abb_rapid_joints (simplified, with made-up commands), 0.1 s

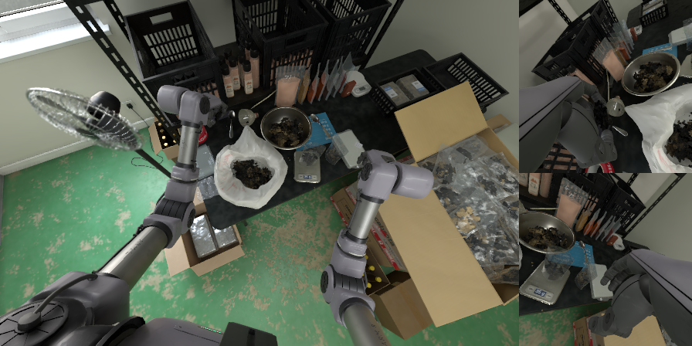R joints 18 0 110 0 -91 0, 540 -270 348, 0 0 -100, 100 0 0, 52, tips 15 13 124, 24 80 125, 5 80 126, -11 40 66, -27 38 59. L joints 31 7 90 17 -86 -15, 621 283 347, 0 0 -100, -95 30 0, 11, tips 15 -28 108, 23 -66 110, 5 -44 69, -11 -41 62, -27 -39 56. Torso joints 624. Base. Camera 215 14 962, 35 9 -93, 24 -97 0
T_ROB_R: MoveAbsJ [17.6,-0.1,110.1,-0.2,-90.7,0.1], v10, fine, tool0;
T_ROB_R: g_MoveTo 52.2;
T_ROB_R: Set_thumb [14.9,12.9,124.4];
T_ROB_R: Set_index [23.5,80.3,125.5];
T_ROB_R: Set_middle [5.0,79.9,125.8];
T_ROB_R: Set_ring [-11.3,40.0,66.3];
T_ROB_R: Set_little [-27.1,37.7,59.4];
T_ROB_L: MoveAbsJ [30.6,6.8,90.4,17.3,-85.5,-14.8], v10, fine, tool0;
T_ROB_L: g_MoveTo 11.2;
T_ROB_L: Set_thumb [15.3,-28.5,108.1];
T_ROB_L: Set_index [22.6,-65.6,109.6];
T_ROB_L: Set_middle [5.0,-43.8,69.4];
T_ROB_L: Set_ring [-11.5,-41.0,61.9];
T_ROB_L: Set_little [-27.3,-38.6,55.9];
Set_torso [624.4];
Set_base [0.0,0.0,0.0];

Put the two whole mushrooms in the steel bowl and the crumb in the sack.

T_ROB_R: MoveAbsJ [17.4,-0.4,110.3,-0.5,-90.8,-0.1], v400, fine, tool0;
T_ROB_R: g_MoveTo 52.1;
T_ROB_R: Set_thumb [14.8,12.4,124.4];
T_ROB_R: Set_index [23.6,79.7,125.5];
T_ROB_R: Set_ring [-11.3,40.0,66.4];
T_ROB_R: Set_little [-27.2,37.7,58.7];
T_ROB_L: MoveAbsJ [30.2,7.0,90.9,17.5,-85.5,-14.7], v600, fine, tool0;
T_ROB_L: g_MoveTo 8.1;
T_ROB_L: Set_thumb [15.8,-29.9,107.4];
T_ROB_L: Set_index [22.6,-63.7,109.1];
T_ROB_L: Set_ring [-11.5,-41.0,62.0];
T_ROB_L: Set_little [-27.3,-38.6,55.2];
Set_base [49.6,-22.5,-4.9];
